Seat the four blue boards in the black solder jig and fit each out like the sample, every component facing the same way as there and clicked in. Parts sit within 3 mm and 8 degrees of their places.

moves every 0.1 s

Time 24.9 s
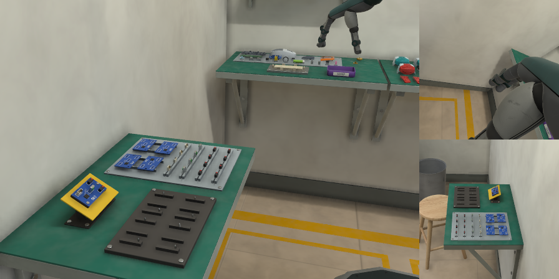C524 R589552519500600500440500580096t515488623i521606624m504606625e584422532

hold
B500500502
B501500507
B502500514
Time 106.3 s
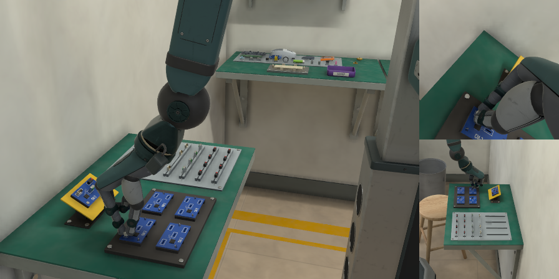C524 R466600384505599487405509531000t515538625i517552626m506544571e521463381

Rt500499500i500501500m500500501
Rt500497500i499504501m500500501
Rt500495499i499506500
Rt500490499i498516499m500500501
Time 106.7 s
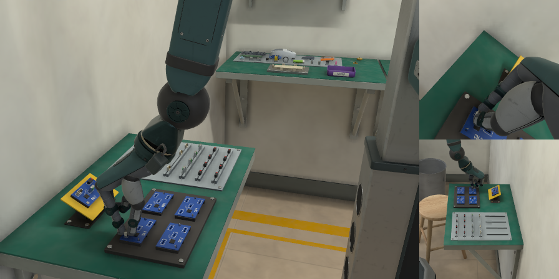C524 R466600384505599487405509531000t515535624i516553626m506544572e521463381

Rt500489499i498513499m500500502
Rt500496500i499508498m500500502
Rt500501501i500502500
Rm500500501
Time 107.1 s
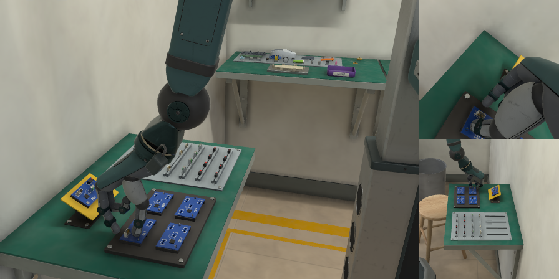C524 R466600384505599487405509531012t515527624i515564625m506544574e521463381

Rt500503500
hold
hold
hold
hold
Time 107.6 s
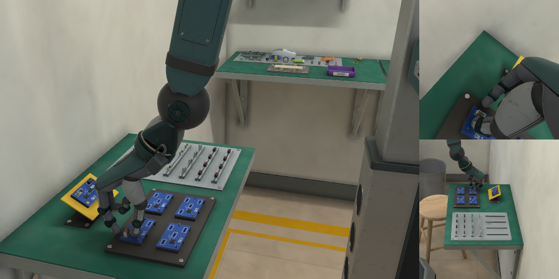C524 R466600384505599487405509531009t515530624i515564626m506543574e521463381

R502499499
R503498499
R502496499
R501494500
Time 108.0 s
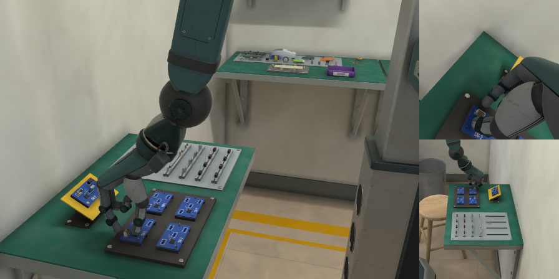C524 R467599384504599487405508531009t515530624i515564626m506543574e522462381

R502494500501499504500
R505495499503498508500
R510497497502498507500
R512499496
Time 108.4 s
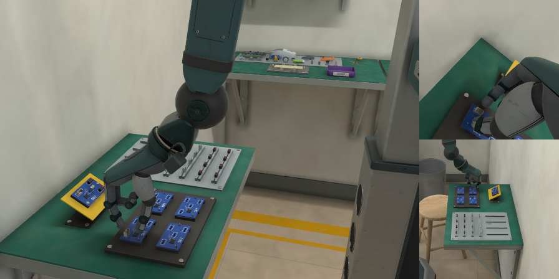C524 R470597383497599489404500529009t515530624i515564626m506543574e522460381

R509500497
hold
hold
hold
R500503499
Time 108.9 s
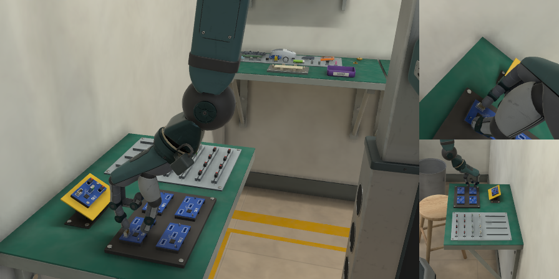C524 R471597383497599489404500529009t515530624i515564626m506543574e523460381

R500506499
R500507500
R500507500
R501509500
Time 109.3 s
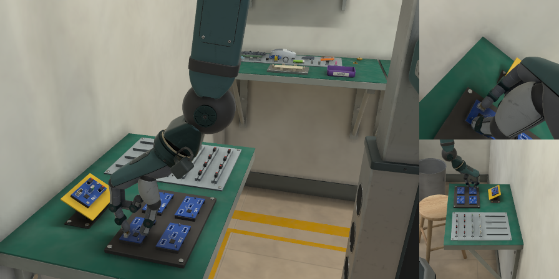C524 R471598383496599489404499529008t515530624i516562625m506543574e522461381

R502511500
R502511499
Ri499504501
R503510498
Ri498506502
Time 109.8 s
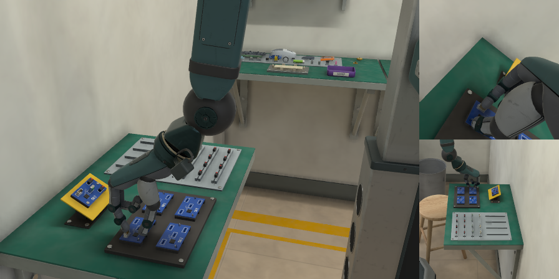C524 R470599383495599489404498529007t515530624i516561624m506544574e522462381

R503510498
Ri498506502
Ri498507502
R502505499
R502499500i498508502
R500494500
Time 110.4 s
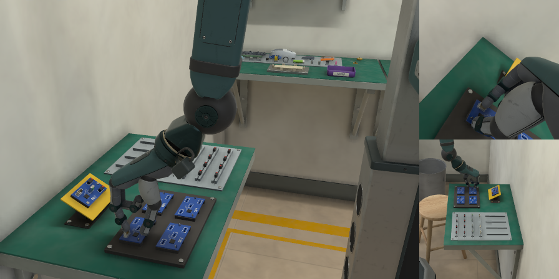C524 R471598383496599489404499529009t515530624i515564626m506544574e522461380

R499490500
R500486500i500498499
R500486502i501496499
R492495512500502500500i501496499
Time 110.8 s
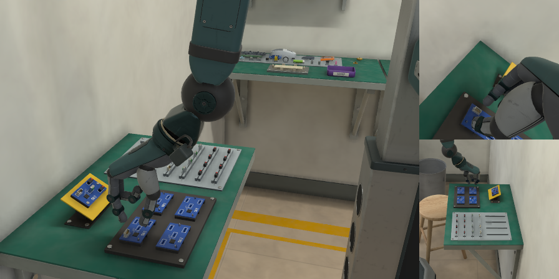C524 R471593383497599489404500529010t515530624i515566626m506544574e524456380

R485505521500503500500
R488507517
R495503507500501500500
hold
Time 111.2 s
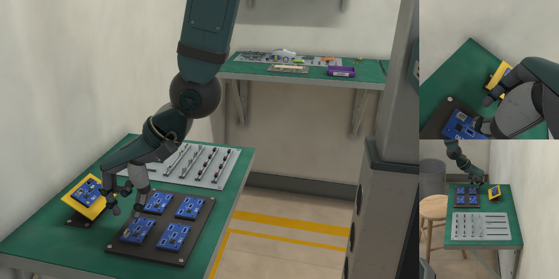C524 R466595389497599490405500532009t515530624i515564625m506544574e524459383

hold
B499500500
B493500500
B481500500
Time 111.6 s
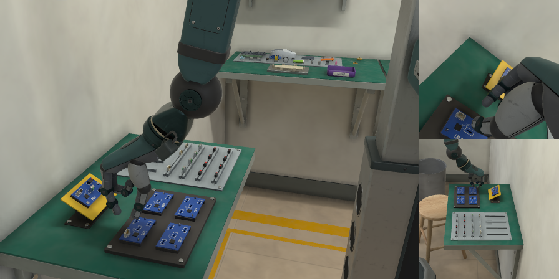C524 R467595389496599490405500533009t515530624i515564625m506544574e524459384

B467500500
B455500500
B445500500
B439500500
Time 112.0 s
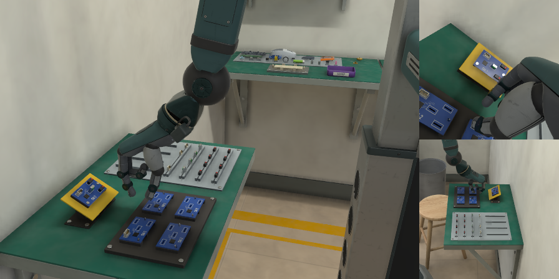C524 R470595404496599490405500533009t515530624i515564625m506544574e528459401

B436500500
B436500499
B439500499
B447500500
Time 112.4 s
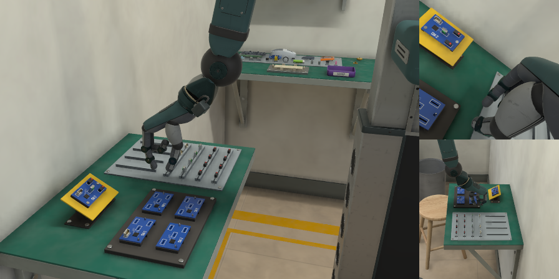C524 R478595433496599490405500533009t515530624i515564625m506544574e535459427

B456500500
B468500500
B482500500
hold
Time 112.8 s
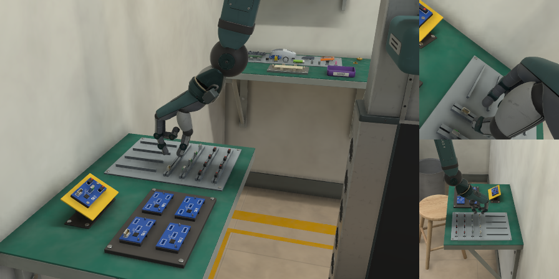C524 R482595447496599489405500533009t515530624i515564625m506544574e538459441

hold
hold
hold
hold
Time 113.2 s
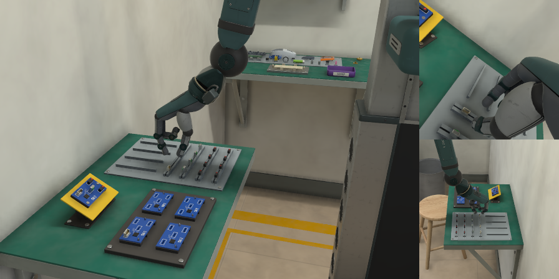C524 R481595446496599490405500533009t515530624i515564625m506544574e538459441

hold
hold
hold
R495507494499500500500t500503500i500497500
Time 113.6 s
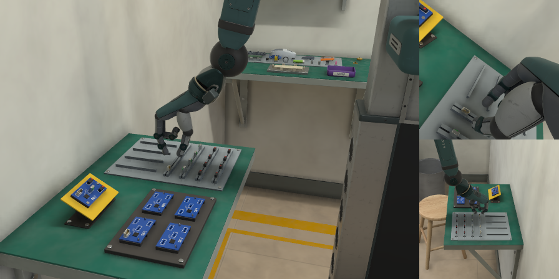C524 R481595446496599490405500533009t515530624i515564625m506544574e538459441

R491514488498500501500t501508498i501491498m500500499
R493516491t500502500i500497500m499500500
R498512497t501510497i501489497m500500499
R500508500t500497501i500502501m500500501
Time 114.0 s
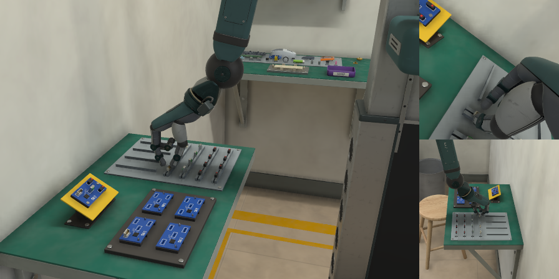C524 R479600443496599488405500533000t515536623i516557625m506544574e535464439

R500506499t500497501
Ri499506502
hold
hold
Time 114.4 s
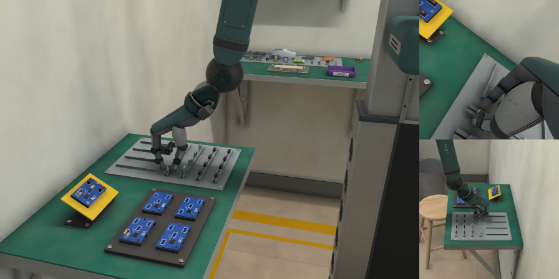C524 R479602443496599488405500532004t515533624i516560626m506544575e535466439

hold
Rt500505500i501494500
hold
Ri501493499
Rt500504500i501494499
